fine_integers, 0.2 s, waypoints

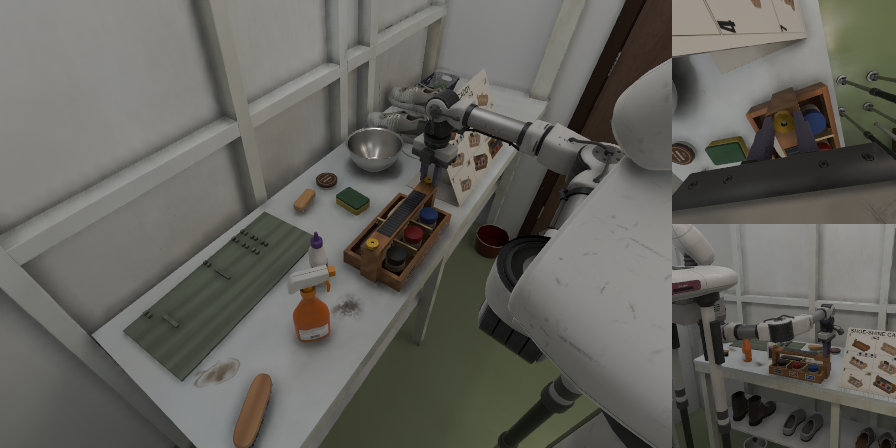R 655 -359 136, 0 -1 -100, -100 -5 0, 27. Base. Camera 205 398 795, 53 -47 -70, -68 -73 -3
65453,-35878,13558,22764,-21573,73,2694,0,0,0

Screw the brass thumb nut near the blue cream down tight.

65463,-35848,13573,22681,-21660,72,4012,8,18,3
